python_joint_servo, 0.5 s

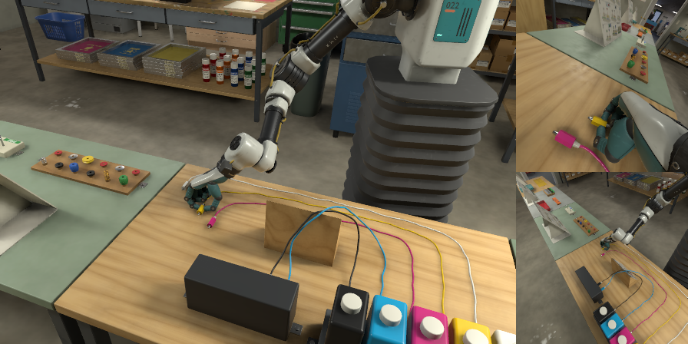R joints -18 41 79 -2 -57 120, 286 -616 -5, 29 -4 -95, -15 -99 0, 1, tips 18 34 106, 18 58 107, 7 43 68, -10 40 60, -21 40 55. Torso joints 447. Base. Camera 1098 -396 703, -82 -7 -56, -10 99 3
arm.servo_j([-0.319, 0.713, 1.384, -0.043, -1.000, 2.103])
arm.gripper.move(0.001)
arm.move_thumb(0.018, 0.034, 0.106)
arm.move_index(0.018, 0.058, 0.107)
arm.move_middle(0.007, 0.043, 0.068)
arm.move_ring(-0.010, 0.040, 0.060)
arm.move_little(-0.021, 0.040, 0.055)
torso.move(0.447)
base.move(0.000, 0.000, 0.000)

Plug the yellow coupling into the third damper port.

arm.servo_j([-0.345, 0.757, 1.463, 0.005, -1.061, 2.115])
arm.gripper.move(0.000)
arm.move_thumb(0.019, 0.045, 0.100)
arm.move_index(0.021, 0.048, 0.102)
arm.move_middle(0.007, 0.044, 0.063)
arm.move_ring(-0.010, 0.042, 0.057)
arm.move_little(-0.021, 0.041, 0.052)
